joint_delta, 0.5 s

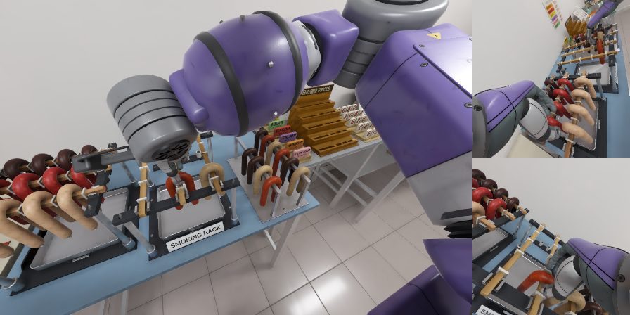R joints 140 23 -103 124 65 -83 103, 462 3 1045, 7 -2 -100, 100 0 7, 31, tips 15 23 124, 23 69 125, 6 69 126, -10 40 65. L joints 129 75 -81 80 112 -81 -37, 508 404 1118, 0 0 -100, -71 71 0, 30, tips 15 -24 125, 24 -69 125, 6 -69 125, -10 -40 66. Torso joints 421. Base. Camera 169 -31 1312, 71 -28 -65, -37 -93 0

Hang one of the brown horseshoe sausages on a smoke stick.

R519646509464551548323499t500501500i500501500m500500499r500500500 L500500500499500500499500t500500500i500501500m500500500r500500500 B500500500
